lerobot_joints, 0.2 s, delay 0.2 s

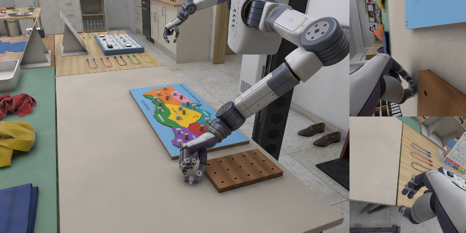R joints 69 108 -84 122 -106 40 -157, 399 -479 169, 0 0 -100, 100 0 0, 23, tips 15 28 124, 24 66 125, 6 66 125, -10 40 66, -21 40 59. L joints 97 104 -146 107 -21 -38 63, 343 639 10, 11 70 -70, -99 15 -1, 4, tips 15 -33 125, 16 -60 126, 7 -44 74, -10 -40 66, -22 -40 59. Torso joints 700. Base. Camera 406 1294 549, -2 -89 -46, -100 1 1
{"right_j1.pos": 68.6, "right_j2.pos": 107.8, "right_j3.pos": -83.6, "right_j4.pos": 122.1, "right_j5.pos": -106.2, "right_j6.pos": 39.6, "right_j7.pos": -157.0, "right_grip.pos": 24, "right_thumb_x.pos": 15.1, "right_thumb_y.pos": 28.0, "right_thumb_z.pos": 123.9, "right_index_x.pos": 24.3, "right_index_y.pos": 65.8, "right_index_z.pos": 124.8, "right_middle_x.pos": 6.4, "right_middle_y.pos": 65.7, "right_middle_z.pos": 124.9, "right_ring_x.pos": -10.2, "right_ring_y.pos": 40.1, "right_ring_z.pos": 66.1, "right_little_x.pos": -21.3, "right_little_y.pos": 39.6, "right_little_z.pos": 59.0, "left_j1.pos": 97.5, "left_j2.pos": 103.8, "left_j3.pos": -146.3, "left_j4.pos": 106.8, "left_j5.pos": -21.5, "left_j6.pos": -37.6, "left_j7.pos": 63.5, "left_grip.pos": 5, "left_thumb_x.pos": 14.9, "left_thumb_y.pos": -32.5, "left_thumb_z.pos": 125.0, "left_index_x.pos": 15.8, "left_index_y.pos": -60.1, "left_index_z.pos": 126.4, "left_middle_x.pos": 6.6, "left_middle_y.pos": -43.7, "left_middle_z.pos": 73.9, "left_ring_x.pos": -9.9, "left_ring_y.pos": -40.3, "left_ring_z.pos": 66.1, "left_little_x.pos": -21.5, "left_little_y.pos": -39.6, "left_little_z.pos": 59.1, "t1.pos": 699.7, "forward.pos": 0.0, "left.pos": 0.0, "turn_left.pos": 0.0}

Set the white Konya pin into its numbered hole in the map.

{"right_j1.pos": 68.7, "right_j2.pos": 107.9, "right_j3.pos": -83.3, "right_j4.pos": 122.2, "right_j5.pos": -105.8, "right_j6.pos": 39.8, "right_j7.pos": -157.3, "right_grip.pos": 24, "right_thumb_x.pos": 15.2, "right_thumb_y.pos": 27.5, "right_thumb_z.pos": 124.0, "right_index_x.pos": 24.4, "right_index_y.pos": 65.9, "right_index_z.pos": 124.8, "right_middle_x.pos": 6.3, "right_middle_y.pos": 66.5, "right_middle_z.pos": 124.9, "right_ring_x.pos": -10.3, "right_ring_y.pos": 40.0, "right_ring_z.pos": 66.1, "right_little_x.pos": -21.0, "right_little_y.pos": 39.6, "right_little_z.pos": 59.1, "left_j1.pos": 91.3, "left_j2.pos": 105.4, "left_j3.pos": -137.9, "left_j4.pos": 109.3, "left_j5.pos": -17.9, "left_j6.pos": -37.0, "left_j7.pos": 59.5, "left_grip.pos": 0, "left_thumb_x.pos": 16.0, "left_thumb_y.pos": -44.3, "left_thumb_z.pos": 120.6, "left_index_x.pos": 17.7, "left_index_y.pos": -47.7, "left_index_z.pos": 121.8, "left_middle_x.pos": 6.6, "left_middle_y.pos": -43.8, "left_middle_z.pos": 69.9, "left_ring_x.pos": -9.9, "left_ring_y.pos": -40.3, "left_ring_z.pos": 62.1, "left_little_x.pos": -20.5, "left_little_y.pos": -39.5, "left_little_z.pos": 56.1, "t1.pos": 697.5, "forward.pos": -0.1, "left.pos": 0.1, "turn_left.pos": 0.0}
